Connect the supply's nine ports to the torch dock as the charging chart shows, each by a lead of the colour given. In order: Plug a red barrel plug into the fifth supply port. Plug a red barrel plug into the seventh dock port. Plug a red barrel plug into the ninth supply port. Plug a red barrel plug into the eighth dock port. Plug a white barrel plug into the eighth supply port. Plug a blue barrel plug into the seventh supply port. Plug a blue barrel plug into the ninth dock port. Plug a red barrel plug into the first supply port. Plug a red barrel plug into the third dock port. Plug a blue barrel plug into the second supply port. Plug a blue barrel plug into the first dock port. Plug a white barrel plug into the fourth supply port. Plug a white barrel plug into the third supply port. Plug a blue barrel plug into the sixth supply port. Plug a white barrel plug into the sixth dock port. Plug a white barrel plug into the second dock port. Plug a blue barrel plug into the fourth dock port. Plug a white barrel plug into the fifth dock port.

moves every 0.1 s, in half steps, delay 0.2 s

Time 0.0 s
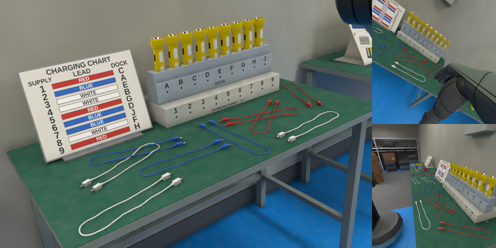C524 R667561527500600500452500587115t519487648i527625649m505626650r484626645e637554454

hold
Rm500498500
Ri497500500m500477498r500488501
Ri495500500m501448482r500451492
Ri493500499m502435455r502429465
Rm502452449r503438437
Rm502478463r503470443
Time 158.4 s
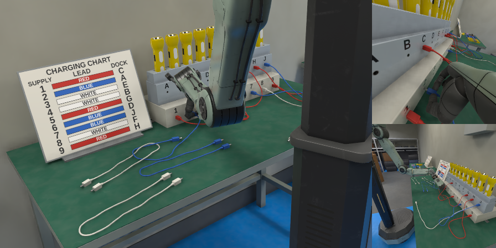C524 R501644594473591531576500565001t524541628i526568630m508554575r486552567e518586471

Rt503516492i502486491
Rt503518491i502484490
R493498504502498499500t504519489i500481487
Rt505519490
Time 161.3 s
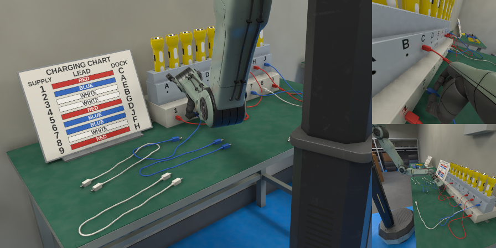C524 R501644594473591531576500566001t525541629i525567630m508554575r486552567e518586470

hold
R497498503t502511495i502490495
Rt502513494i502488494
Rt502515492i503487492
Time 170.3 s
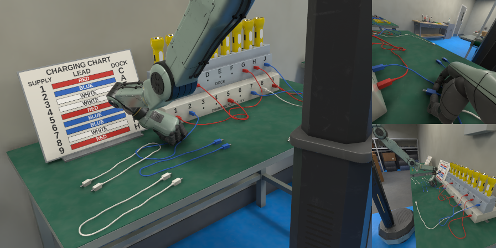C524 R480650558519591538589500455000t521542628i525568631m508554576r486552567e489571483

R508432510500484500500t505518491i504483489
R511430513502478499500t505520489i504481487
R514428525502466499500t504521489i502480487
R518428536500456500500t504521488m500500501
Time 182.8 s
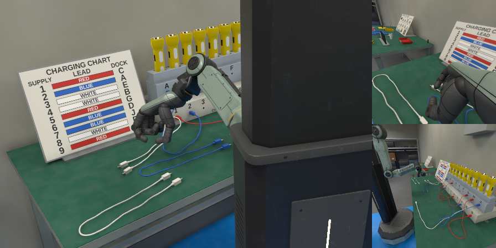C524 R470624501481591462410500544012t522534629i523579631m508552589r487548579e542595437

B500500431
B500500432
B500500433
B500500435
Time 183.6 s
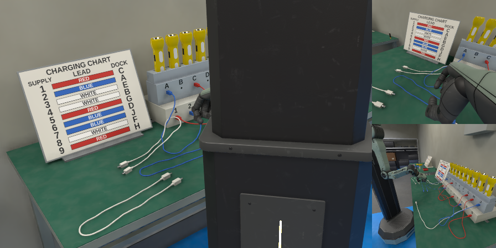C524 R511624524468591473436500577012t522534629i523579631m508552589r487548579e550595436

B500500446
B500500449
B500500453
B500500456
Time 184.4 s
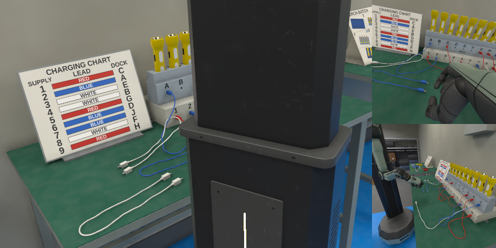C524 R544624529461591484462500592012t522534629i523579631m508552589r487548579e556595434

B500500476
B500500480
B500500485
R498500501 B500500490
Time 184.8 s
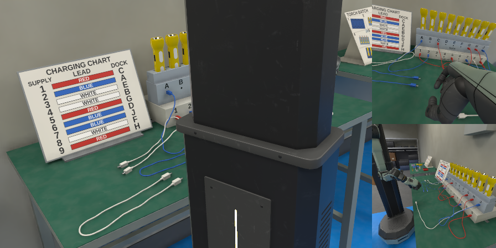C524 R556624529460591488471500596012t522534629i523579631m508552589r487548579e557595432

B500500495
B502500498
B510500500
B522500501
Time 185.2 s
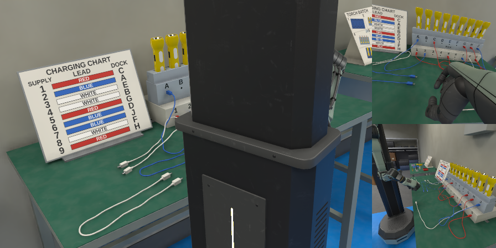C524 R559624528459591489475500597012t522534629i523579631m508552589r487548579e558595432

B533500501
B542500500
B549500500
B553500500
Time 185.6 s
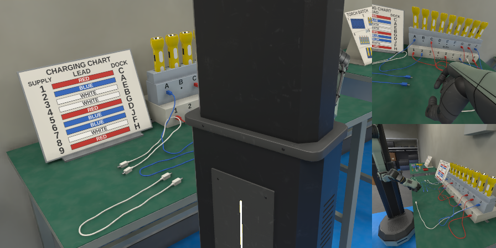C524 R565623534459591490475500597012t522534629i523579631m508552589r487548579e563595438

B555500500
B553500500
B549500500
B542500500
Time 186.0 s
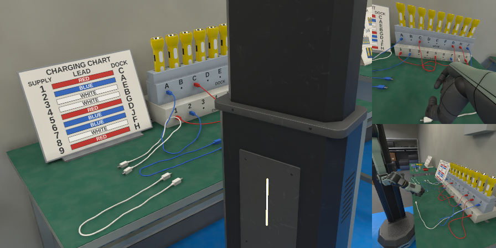C524 R581624552459591489475500597012t522534629i523579631m508552589r487548579e579595455

B533500500
B522500500
B510500500
B502500504
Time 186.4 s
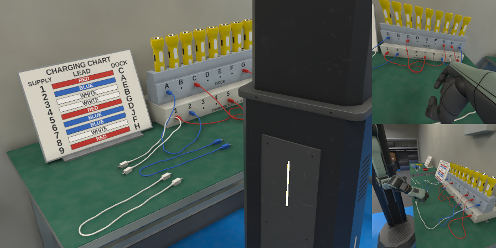C524 R594624566459591489475500597012t522534629i523579631m508552589r487548579e592595469

B499500512
B499500523
B500500534
R499500503 B500500543
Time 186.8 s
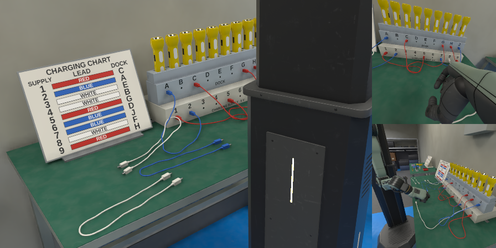C524 R593623568459591489473500596012t522534629i523579631m508552589r487548579e593595471

R498500501 B500500550
B500500555
B500500559
B500500561
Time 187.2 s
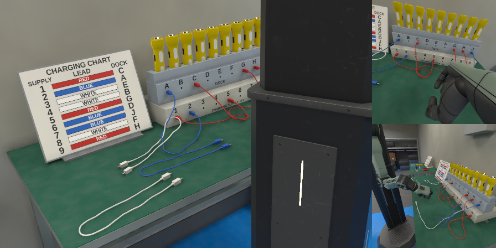C524 R579624569461591484461500592012t522534629i523579631m508552589r487548579e591595473

B500500562
B500500560
B500500557
B500500552
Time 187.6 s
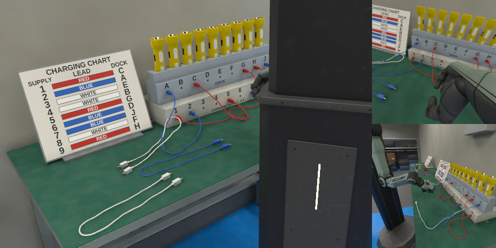C524 R561624567464591478447500585012t522534629i523579631m508552589r487548579e588595475

B500500545
B500500536
B500500527
B500500517
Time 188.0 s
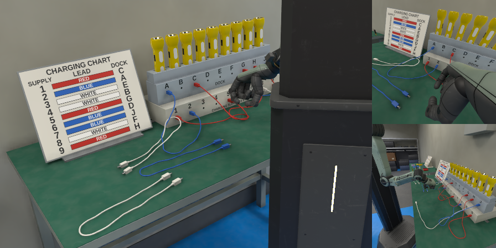C524 R540624562469591471432500573012t522534629i523579631m508552589r487548579e585595476

R503500501
hold
hold
hold
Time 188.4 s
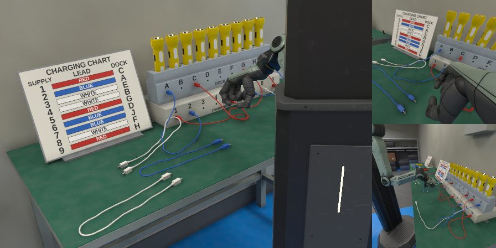C524 R535624559471591470428500569012t522534629i523579631m508552589r487548579e584595476

hold
R477500488
R450498476
R426498465
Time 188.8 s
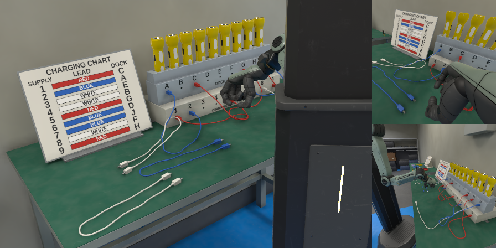C524 R534624559471591470428500570012t522534629i523579631m508552589r487548579e584595476

R408496456
R400498451
R398498451
R398500451
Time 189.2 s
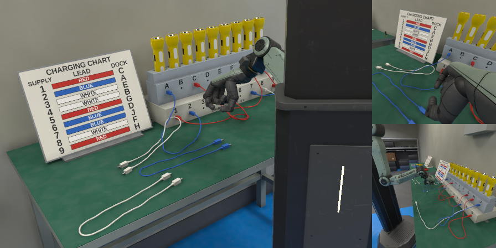C524 R520623552471591469428501569012t522534629i523579631m508552589r487548579e585595472

R398502453
R398502453
R395504450
R392508447
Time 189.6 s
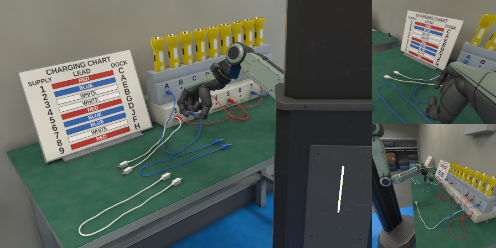C524 R494624540472591470428501569012t522534629i523579631m508552589r487548579e586595473

R388512448
R386520449
R386530449
R393540451501498502500
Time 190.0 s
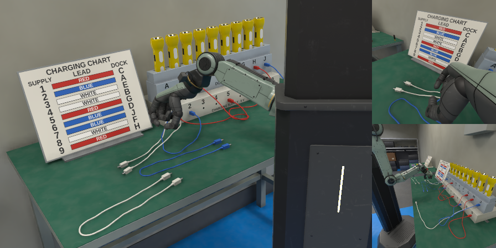C524 R470626529472591470428501569012t522534629i523579631m508552589r487548579e581595478

R416552460
R440558471499498503500
R467552483
R488538495
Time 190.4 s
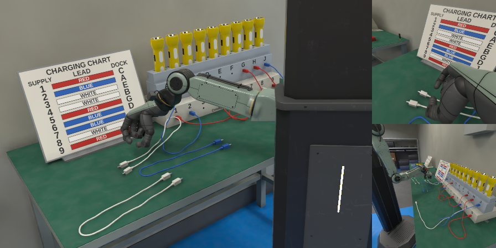C524 R449636519472591469427501568012t522534629i523579631m508552589r487548579e569594483

R497520499501500502500
R500506500
hold
hold
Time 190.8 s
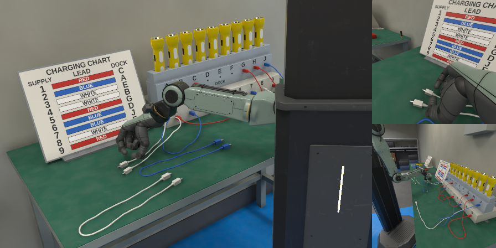C524 R446643517472591469426500568012t522534629i523579631m508552589r487548579e566593483

R489504504500496500500
R478510505500488500500
R477516506500478500500
R478522505500472500500
R487524504500476500500
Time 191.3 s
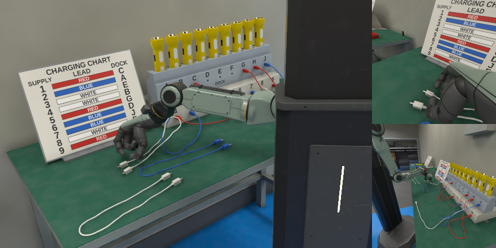C524 R445644518472591468425500566012t522534629i523579631m508552589r487548579e564593485

R494524502500484500500
R494516506501492502500t500502499i500498499r500500499
R490506509t501504498i501495498m500500497r500500497
R492500507t501505498i501495498m500500496r500500496
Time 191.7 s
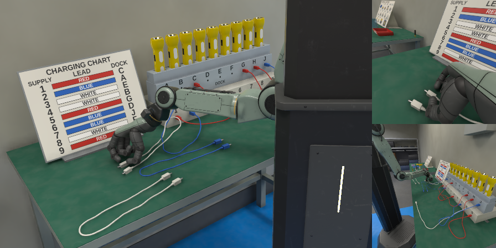C524 R441650518479591463413501550012t522534629i523579631m508552589r487548579e558591489

R497502503t500500501i500501501m500500501r500500501
Rr500500503
Rt499497501
Rt499499500i500498500
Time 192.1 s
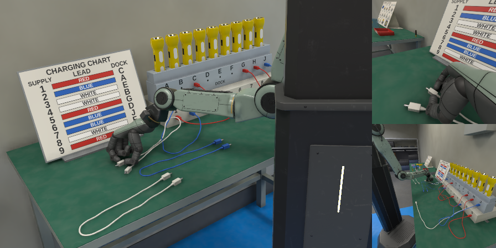C524 R439651520479591463413500549006t523538627i524574629m508552586r487548576e556590490

R501502497t499504500i500495500
Rt500504500
Ri500495500
Ri501495500
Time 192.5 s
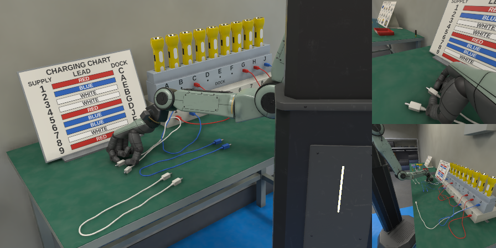C524 R439651520479591463413500549008t522537628i524575630m508552589r486548580e556590490

Rt500502500i501495500
Rt500498500i500499500
Rt500507497i501492496m500500498r500500498
Rt502515493i503485491m500500496r500500496
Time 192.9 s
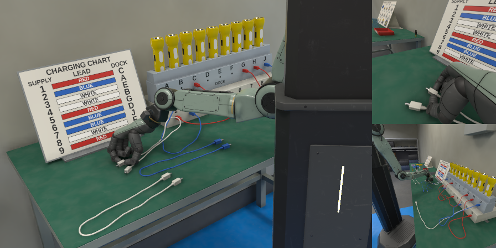C524 R440651519479591463413500549003t522539629i524570631m508552589r486548580e556590490

Rt502521490i504480488
Rt502516492i503485491m500500496r500500496
Rt502512495i501488494m500500496r500500497
Rt502510496i501490494m500500496r500500497
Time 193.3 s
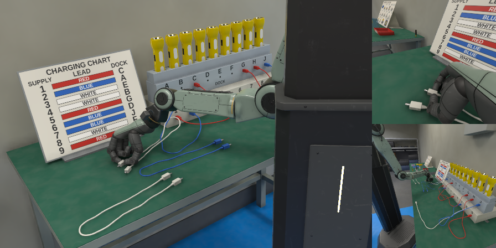C524 R440651519479591463413500549000t522541628i526568630m508552586r487548576e556590490

Rt502513495i502487493m500500496r500501497
Rt503515494i502485492m500500496r500501497
Rt503513494i503487493m500500496r500501497
Rt503515493i503485491m500500497r500501497
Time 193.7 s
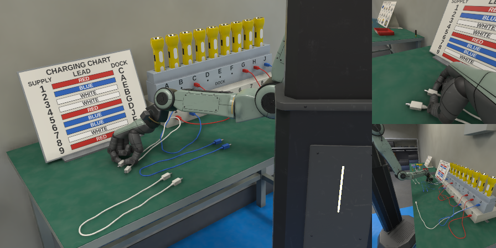C524 R439651519479591463413500549000t521541628i524568631m508552581r487549573e556590490

R500498500t503518491i504482489m500501497r500501497
R503476503t503520490i502481488r500501498
R509452508500504500500m500502498r500502498
R527436519500518500500t504516493i503483490
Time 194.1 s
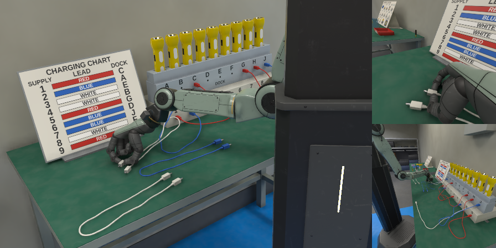C524 R440651520479591463413500549000t522542628i528567631m508553577r486550569e556590490

R548430531500534500500t505519490i504481487
R569438545500546500500t506521489i505479486
R586452558500554500500
R598468567499558498500t505521489
